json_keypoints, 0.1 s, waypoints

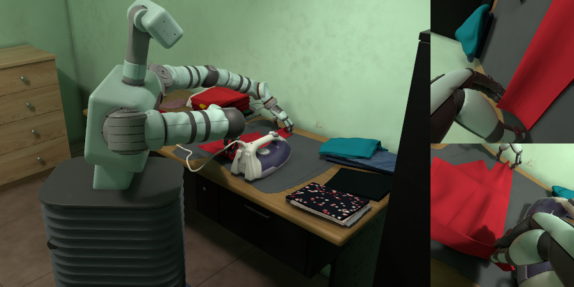R 352 285 53, -16 14 -98, 86 50 -7, 0, tips 12 36 105, 19 44 106, 4 40 105. L 602 580 21, 25 20 -95, -72 70 -4, 51, tips 13 -8 105, 18 -71 106, 3 -71 106. Camera 331 -1213 788, -2 91 -42, 100 2 -1
{"right": {"points": [371.4, 267.8, 170.3, 343.5, 280.1, 53.9, 360.8, 290.1, 52.5], "thumb": [12.2, 36.1, 105.2], "index": [18.6, 44.5, 106.2], "middle": [3.8, 40.3, 104.5]}, "left": {"points": [571.7, 555.7, 134.1, 576.7, 604.8, 19.1, 627.4, 555.3, 22.0], "thumb": [13.1, -7.8, 104.8], "index": [17.9, -71.3, 105.6], "middle": [3.3, -71.5, 105.5]}}

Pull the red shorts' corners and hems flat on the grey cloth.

{"right": {"points": [371.2, 267.8, 170.4, 343.3, 280.1, 53.9, 360.6, 290.1, 52.5], "thumb": [19.6, 79.8, 74.1], "index": [13.6, 12.1, 86.1], "middle": [4.4, 28.2, 96.2]}, "left": {"points": [569.0, 550.7, 135.3, 576.0, 597.5, 20.5, 621.7, 552.8, 22.9], "thumb": [13.1, -10.2, 104.7], "index": [17.4, -67.6, 105.0], "middle": [3.3, -67.5, 105.0]}}
